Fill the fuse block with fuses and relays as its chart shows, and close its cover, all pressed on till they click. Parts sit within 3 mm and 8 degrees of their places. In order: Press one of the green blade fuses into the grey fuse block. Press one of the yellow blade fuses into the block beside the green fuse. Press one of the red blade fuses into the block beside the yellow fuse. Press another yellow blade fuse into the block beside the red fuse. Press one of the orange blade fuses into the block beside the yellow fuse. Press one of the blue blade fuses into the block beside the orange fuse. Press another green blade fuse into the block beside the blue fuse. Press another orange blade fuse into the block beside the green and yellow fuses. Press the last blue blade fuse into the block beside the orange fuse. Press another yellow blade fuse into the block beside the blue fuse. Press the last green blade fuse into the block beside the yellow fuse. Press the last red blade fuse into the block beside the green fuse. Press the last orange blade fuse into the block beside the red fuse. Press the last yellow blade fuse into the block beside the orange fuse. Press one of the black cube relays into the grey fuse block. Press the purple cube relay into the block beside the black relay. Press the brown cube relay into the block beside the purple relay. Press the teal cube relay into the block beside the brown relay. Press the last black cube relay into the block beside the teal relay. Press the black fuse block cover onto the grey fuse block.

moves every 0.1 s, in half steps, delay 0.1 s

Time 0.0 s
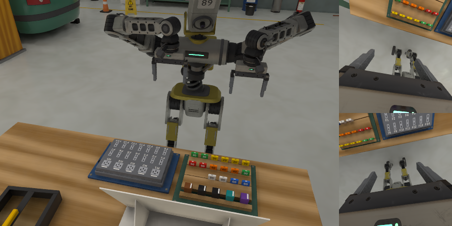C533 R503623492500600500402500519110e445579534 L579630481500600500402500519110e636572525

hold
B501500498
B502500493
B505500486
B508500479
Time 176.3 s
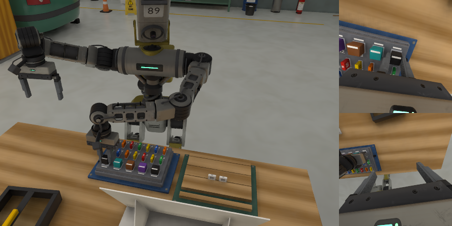C533 R390623457500600500401500512110e361595516 L441685442499600500403499523027e512631458

L501518498
L501522498
L500526500
L500524500
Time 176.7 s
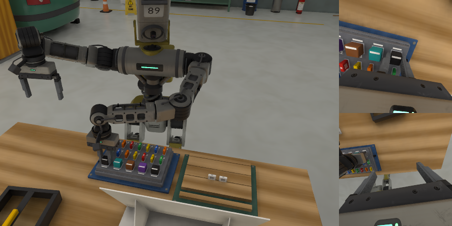C533 R390623457500600500401500512110e361595516 L441686442499600500403499523027e511631458

L500522500
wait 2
L501512498
L500502500500500500514
L500500500
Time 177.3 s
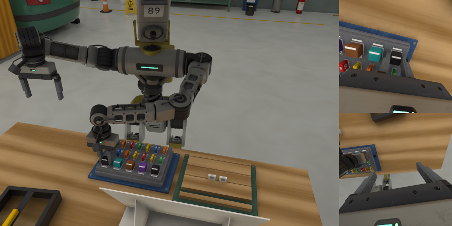C533 R390623457500600500401500512110e361596516 L441687442500600500403500523032e511632458

hold
hold
L501498498
L501488498
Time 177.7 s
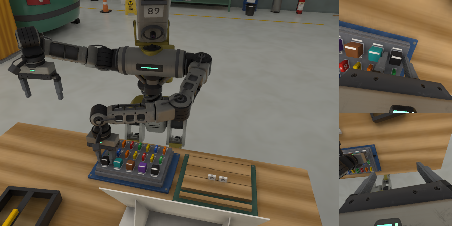C533 R390622456500600500401500512110e361596516 L441686442500600500403500523041e511632458

L500474500
L500460500e497470495
L501450498e497466495
L511458497
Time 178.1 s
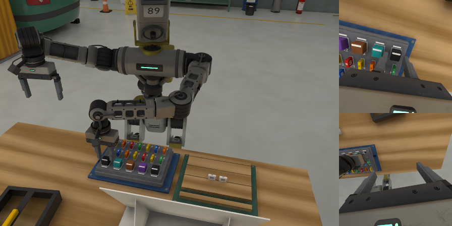C533 R390622456500600500401500512110e361595516 L441680442500600500403500523041e512629458

L529470494
L552474486
L572470482
L596468481
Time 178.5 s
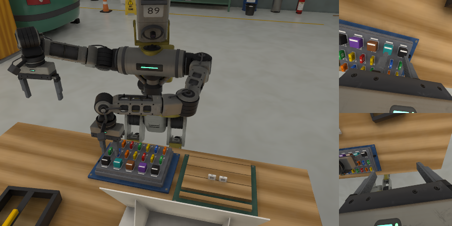C533 R390623456500600500401500512110e361595516 L449673440499600500403500523041e518625455

L611468479
L620470482501500498500e611484493
L622470484
L623472487
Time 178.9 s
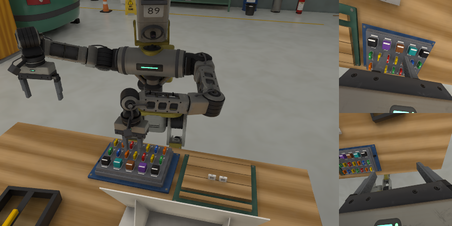C533 R390623456500600500401500512110e361595516 L473666436500600499403500523041e539623452

L626474490
L628476492
Re499500502 L629476495e609478541
L630476499e606470550
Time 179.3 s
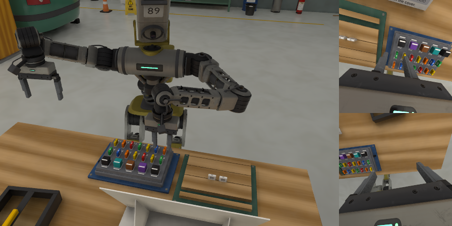C533 R390623456500600500401500512110e361595516 L500660434500600499403500523041e563621457

Re499498502 L631476502e601478559
L632478504e595490568
L632480506e583496571
L622480509e572498572
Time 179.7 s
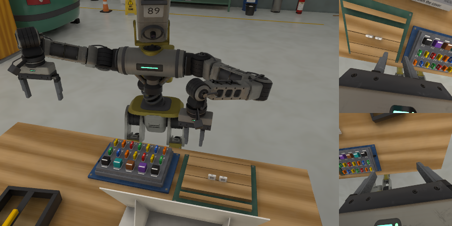C533 R390623456500600500401500512110e361595516 L528655434500600500403500523041e585617470

L607484511e556494565
L584488511e541498552
L565490507
L543494504
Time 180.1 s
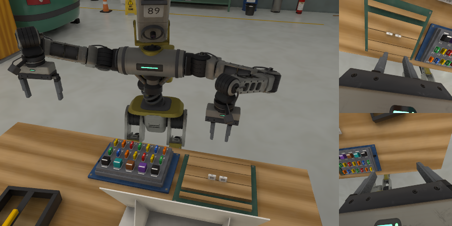C533 R390622456500600500401500512110e361595516 L549652437499600500403500523041e599617484

L524496503
L510498501
hold
hold
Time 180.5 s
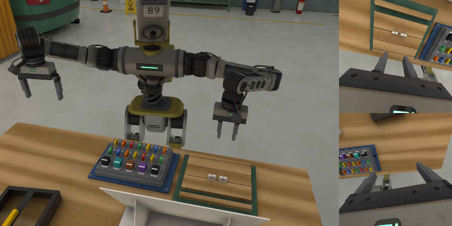C533 R390623456500600500401500512110e361595516 L554651437500600500403500523041e601617488

hold
B500500502
B500500507
B500500514
B500500522
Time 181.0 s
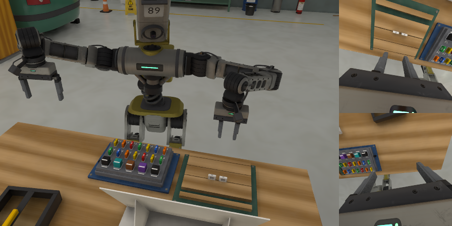C533 R391623455500600500401500511110e361595515 L556651438500600500402500521041e602617489

L502500501 B500500529
R502500499 B500500536
B500500543
B500500550
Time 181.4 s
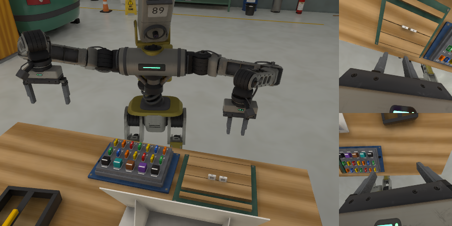C533 R400623447500600500400500501110e364595505 L565651445500600500401500512041e606617499

L501502502 B500500556
B500500562
L502500501500498500500 B500500567
B500500571
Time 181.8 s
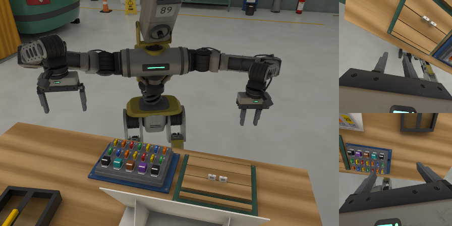C533 R419623434500600500401500484110e372595486 L582651461500600500400500495041e612617520

B500500575
B500500578
R502500499 B500500581
B500500583
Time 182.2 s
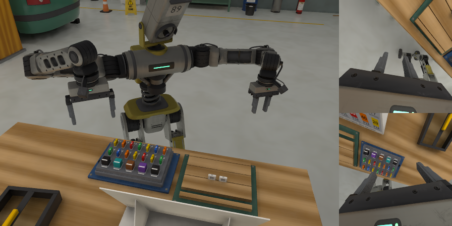C533 R446623422500600500407500462110e388595463 L599651486500600500404500471041e615617549

B500500584
L499500502 B500500584
B500500584
B500500584
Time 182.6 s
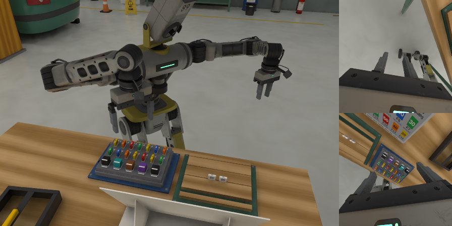C533 R479623416500600500420500440110e412595441 L610651516500600500414500448041e610617581

B500500583
B500500580
B500500577
B500500574
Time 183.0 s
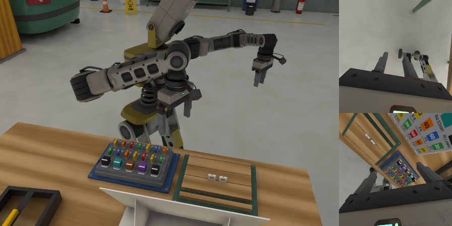C533 R510623419500600500437500422110e440595427 L613651548500600500429500429041e597617611

R498500499 B500500570
B500500565
L501500498 B500500560
B500500554
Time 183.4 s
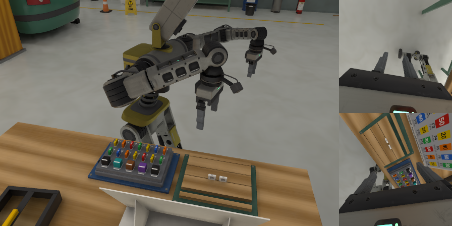C533 R538623428500600500456500410110e472595420 L610651577500600500447500415041e577617638

B500500548
R498500499 B500500542
B500500535
L501500498 B500500527
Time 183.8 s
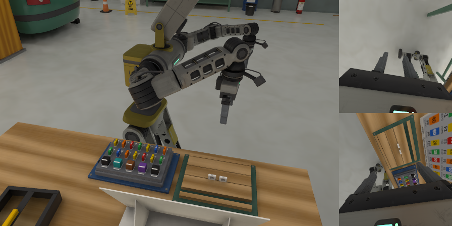C533 R551623435500600500467500406110e485595419 L605651591500600500458500409041e567617647

B500500520
B500500513
R498500499 L501500498
L501500498500502500500 B494500500
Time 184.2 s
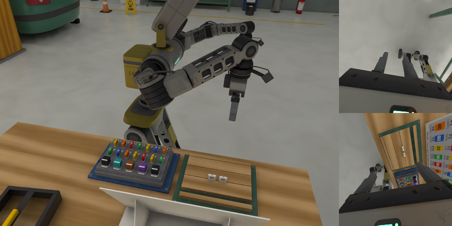C533 R557623439500600500472500404110e493595419 L603651598500600500463500407041e560617652

B483500499
L496498501 B470500500
B459500500
B450500500
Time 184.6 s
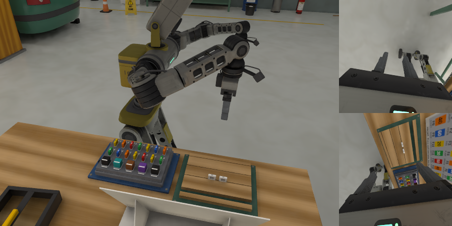C533 R549623441500600500472500404110e487595421 L594651600500600500462500408041e554617654

B443500500
B438500500
B435500500
B434500500
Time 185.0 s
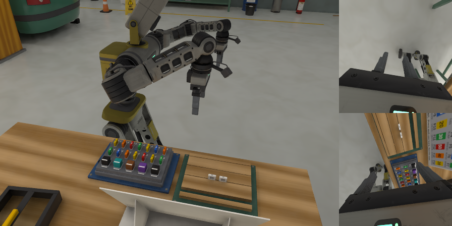C533 R524623448500600500472500404110e464595428 L570651607500600500462500408041e532617660

B436500500
B440500500
B446500500
B454500500
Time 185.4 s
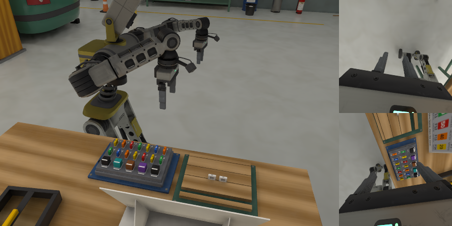C533 R498623456500600500472500404110e437595436 L544651614500600500462500408041e505617668

B465500500
B476500500
B488500500
hold
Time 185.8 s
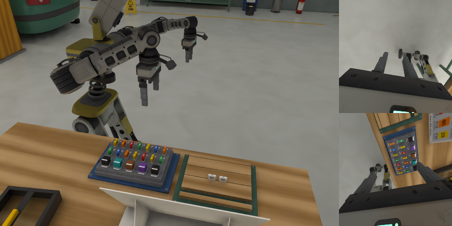C533 R485622460500600500472500404110e422595440 L531651618501600500462500408041e489617673

hold
hold
hold
hold
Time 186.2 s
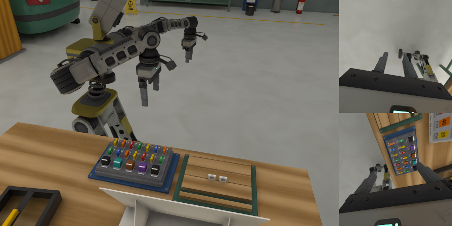C533 R485623460500600500472500404110e421595440 L531651618500600500462500408041e489617673

hold
R499500498500502500460
R494504486500510500460
R488508469500520500460
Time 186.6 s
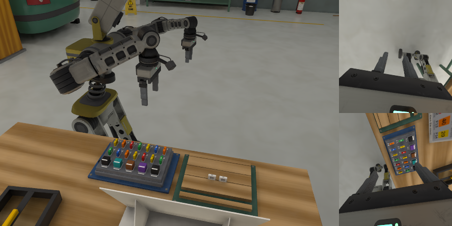C533 R485623459500600500470500404086e421595440 L531651618500600500462500408041e489617673

R477514445500536500472
R467518423500552500500
R456524401500568500500
R449530391500578500500
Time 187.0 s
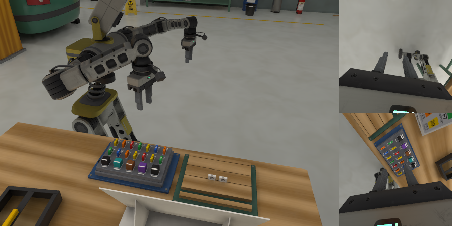C533 R479626446500600500443500418044e415599438 L531651618500600500462500408041e489617673

R443532389500584500500
R442532393500586500500
R442532399498584501500
R441532405498584501500
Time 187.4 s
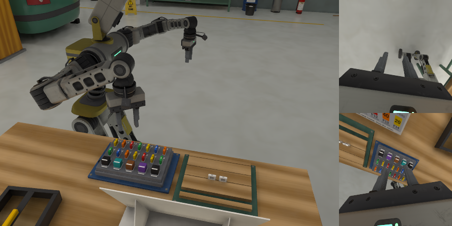C533 R467633423500600501405501467044e404608436 L531651618500600500462500408041e489617673

R440532409498586499500
R438532415498586499500
R436532420500584500500
R437532425500584500500
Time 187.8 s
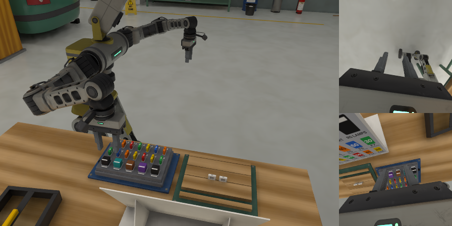C533 R454640404500600500405500530044e397613437 L531651618500600500462500408041e489617673

R435532431498584499500
R433532436498584501500
R432534442499584502500
R430536448500584500500
